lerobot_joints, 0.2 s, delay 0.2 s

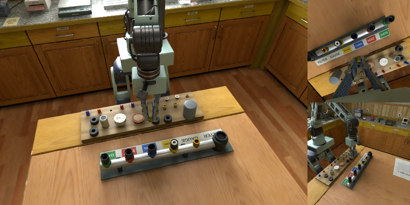R joints -3 23 -12 98 5 60 -1, 512 -51 160, -1 0 -100, -15 -99 0, 13. Torso joints 354. Base. Camera 976 -139 694, -69 15 -71, 23 97 -2
{"j1.pos": -3.5, "j2.pos": 22.9, "j3.pos": -12.0, "j4.pos": 98.0, "j5.pos": 5.2, "j6.pos": 60.4, "j7.pos": -1.3, "grip.pos": 9, "t1.pos": 353.7, "forward.pos": 0.0, "left.pos": 0.0, "turn_left.pos": 0.0}

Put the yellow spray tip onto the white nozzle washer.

{"j1.pos": -7.6, "j2.pos": 33.4, "j3.pos": -10.7, "j4.pos": 82.4, "j5.pos": 6.4, "j6.pos": 65.0, "j7.pos": -1.9, "grip.pos": 7, "t1.pos": 353.6, "forward.pos": 0.0, "left.pos": 0.0, "turn_left.pos": 0.0}
